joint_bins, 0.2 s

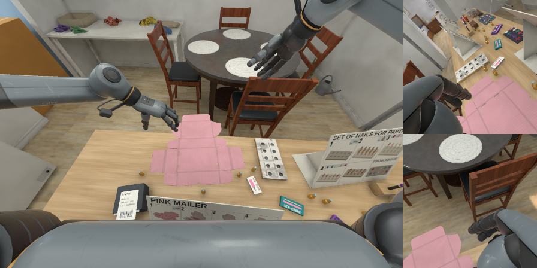R joints 75 83 -53 96 -79 80 -90, 562 -180 487, -4 68 -73, 64 -55 -54, 96, tips 17 -13 122, 29 106 123, 6 107 125, -18 107 121. L joints 99 87 -117 112 -36 45 101, 453 160 305, 0 -1 -100, -3 100 -1, 96, tips 17 13 122, 29 -106 123, 6 -107 125, -18 -107 121. Torso joints 794. Base. Head 0 54. Camera 123 0 719, 58 0 -81, 0 -100 0

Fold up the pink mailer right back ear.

133 127 110 127 143 119 183 255 128 128 128 128 128 128 128 128 128 128 128 128 128 128 128 128 128 128 128 255 128 128 128 128 128 128 128 128 128 128 128 128 129 128 128 128 128 128
